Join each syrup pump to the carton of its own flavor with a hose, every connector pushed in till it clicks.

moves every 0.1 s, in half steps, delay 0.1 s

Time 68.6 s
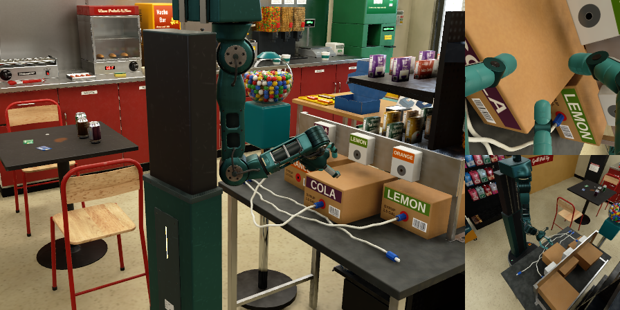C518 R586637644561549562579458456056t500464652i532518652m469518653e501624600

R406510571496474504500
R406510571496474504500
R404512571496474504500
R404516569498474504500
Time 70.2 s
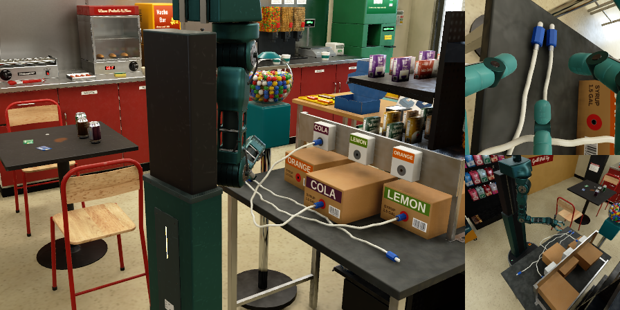C518 R511662699511554583590458515056t500464652i532518652m469518653e500624592

hold
hold
R505508522t500504500i496498500m505497500
R510518547500498500500
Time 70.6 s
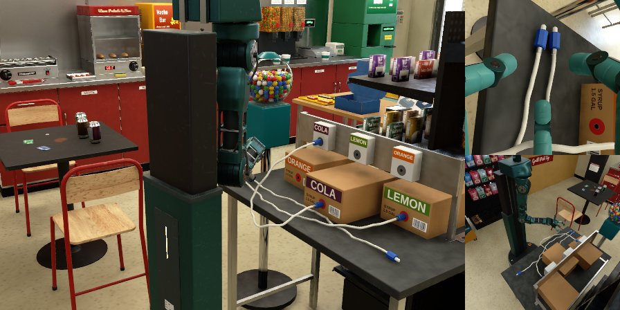C518 R510664701510554584589458516056t500464652i532518652m469518653e500624592

R514530573500496500500t500504500i496498500
R517536589t500503500i496497499m504497499
R517536589500498500500t500515495i481489492m519489492
R516534575500498500500t500503500i495497499m505497499
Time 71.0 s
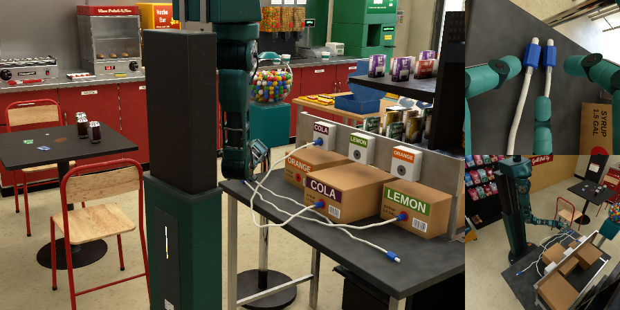C518 R513671718509554584589458518045t500469652i527515652m474515652e505624607

R510532549500498500500t500513496i485491494m515491494
R505528524t500493503i509505504m490506504
R501524510
R502520506
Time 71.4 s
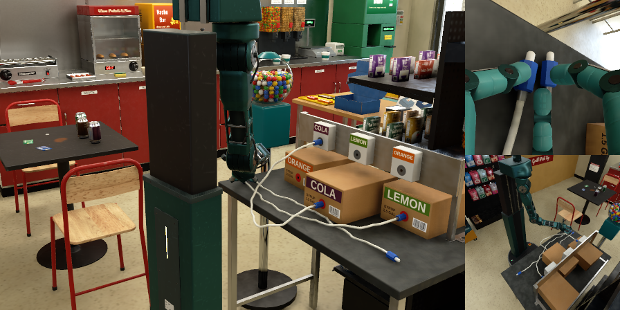C518 R515678727508554584589458519026t500476651i518510650m483510650e509622620

R500512504
R500504502
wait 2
R500502498t500506500i495497500m505497500
R500504498t500512500i491495500m510494500
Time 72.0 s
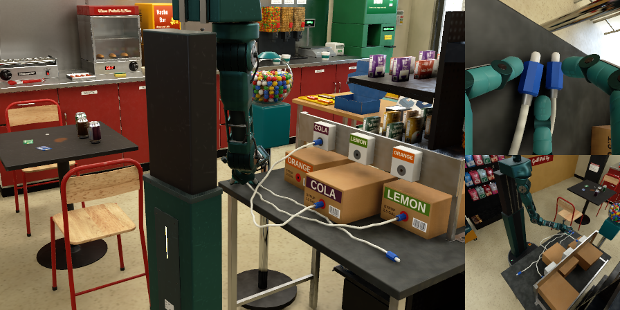C518 R515680728508554584589458519043t500470653i526515652m474515652e509621622

R500506498t500512500i490494500m511494500
R500506498t500506500i495497500m505497500
R500504498t500509495i488493494m513492493
R500506498t500523486i473485480m529483478
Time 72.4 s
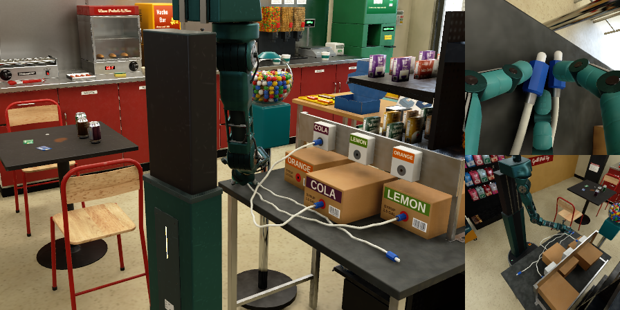C518 R515681727508553584589458519025t500480653i517510653m481511654e509621622

Rt500534476i463479465m541477462
Rt500533477i471484473
Ri474485477m537479467
R500506498i475486479
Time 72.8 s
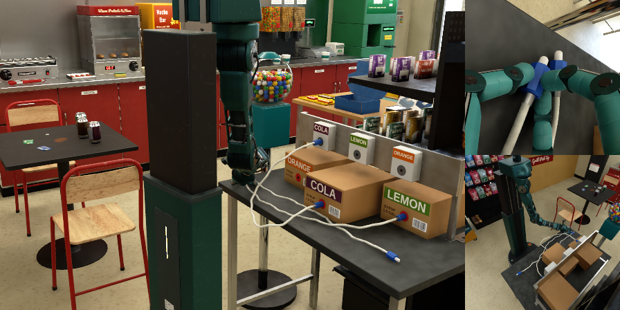C518 R515681727508553584589458519012t500482651i506504645m485509650e509621622

Ri476486479
hold
hold
Rt500532477i500500501
Ri510506506
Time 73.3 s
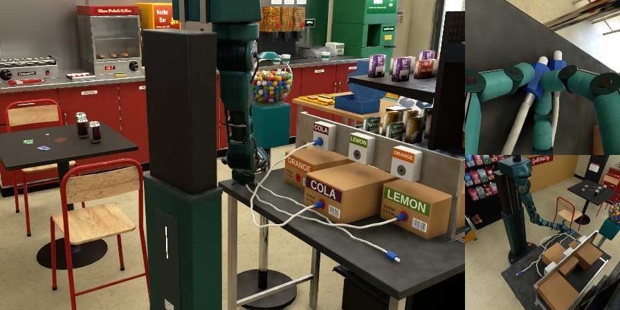C518 R515681727508553585589458518012t500482651i506503645m485509650e509621622

Ri515508507
Ri516510508
Ri503502501
Ri494497497
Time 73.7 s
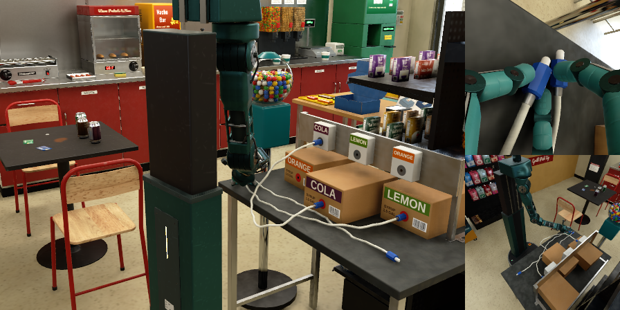C518 R515681727508553584589458519021t500483650i518510651m485509650e509621622

hold
hold
hold
R500486500
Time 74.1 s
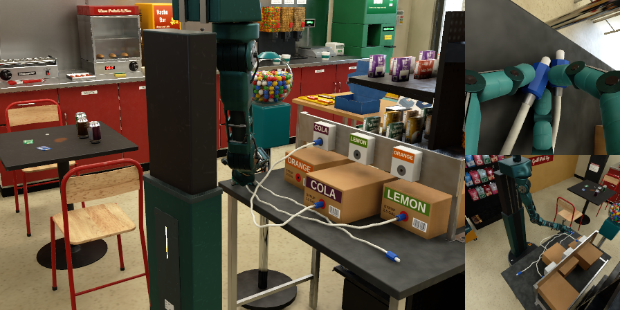C518 R515681727508553584589458519017t500483650i513508649m485509650e509621622

R498472496
R487468475502498500500
R473472449504494500500
R458472424504492504500
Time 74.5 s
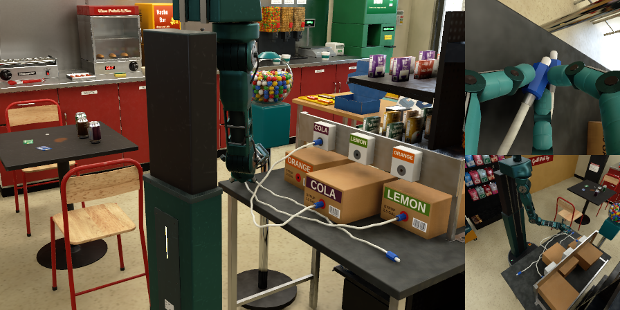C518 R514677725507554584589458519016t500483650i513507648m485509650e508622618

R445474407502490508500
R435472401495488514500
R433468402487486519500
R433466406475486523500
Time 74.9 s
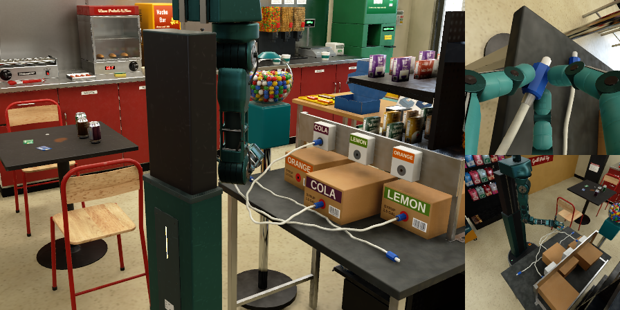C518 R503671706498554584589463526016t500483650i513507648m485509650e503624599

R439468409465486524500
R453466409457492524500
R472466412453500522500
R496466422453510520500
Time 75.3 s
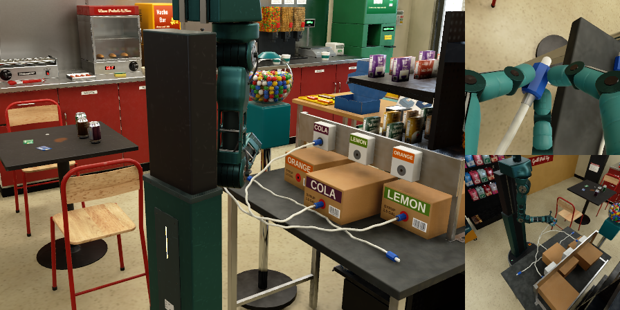C518 R489663682479573565591490540016t500483650i513507648m485509650e500624589

R515466433453520518500
R531468448459530516500
R538470460463536514500
R540472470469542514500
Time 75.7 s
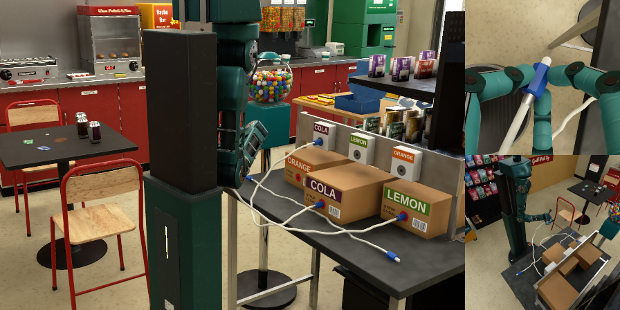C518 R493656668478588543596513523016t500483650i513507648m485509650e498623588

R541472476473544515500
R541472480475546517500
R541472484479548517500
R537472484481546517500
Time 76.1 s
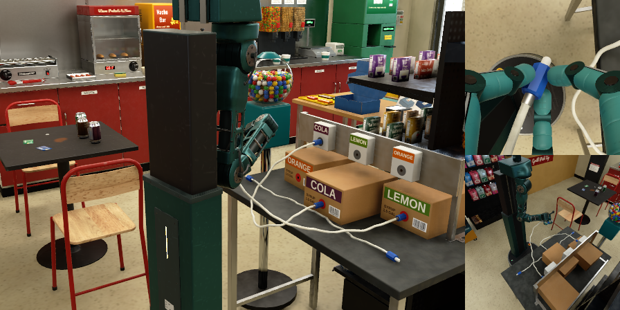C518 R502650662479592532596526486016t500483650i513507648m485509650e496624589

R535472484483546519500
R533472486485546521500
R531470486485548521500
R529468485487546521500
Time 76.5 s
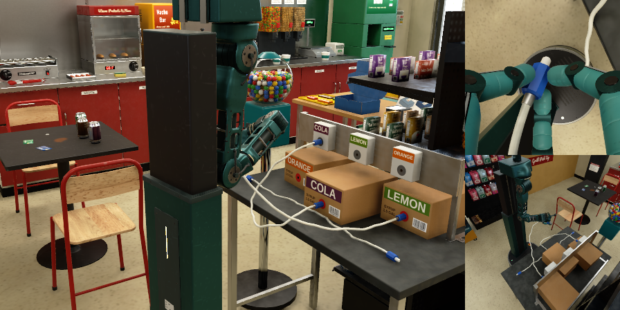C518 R509644659475593528580536451016t500483650i513507648m485509650e495624591

R529468485489546521500
R547468488491548518500
R569470490492548508500
R592476493493536488500
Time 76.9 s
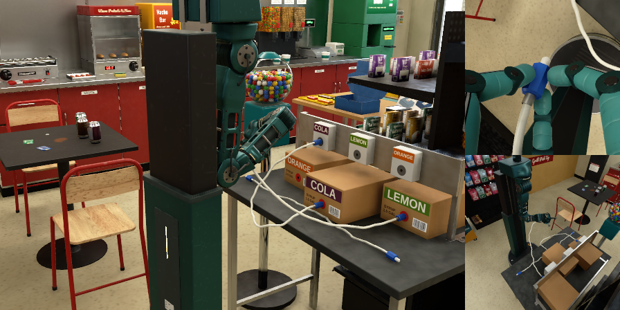C518 R516637656472591530555541427016t500483650i513507648m485509650e494624594

R608486498496524468500
R612494504496512454500
R608500506497502448500
R600502505495496446500
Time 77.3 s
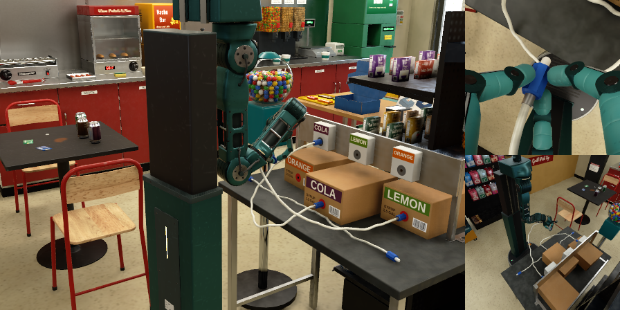C518 R542634656501595531547527416016t500483650i513507648m485509650e502624599

R594502505495492446500
R592502507495490446500
R592504507493490446500
R592502509493490446500
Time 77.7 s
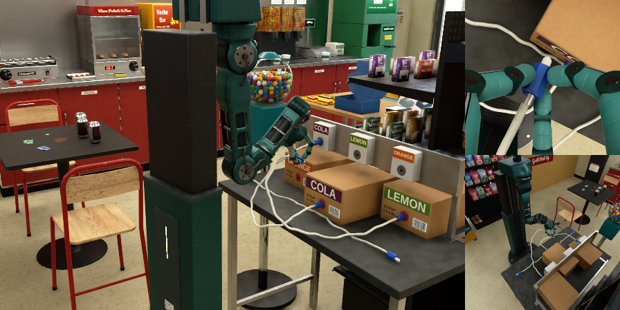C518 R561634657532590529557506418016t500483650i513507648m485509650e507624602

R592502509493490446500
R594502511493490446500
R593502513491488447500
R593502519490490453500
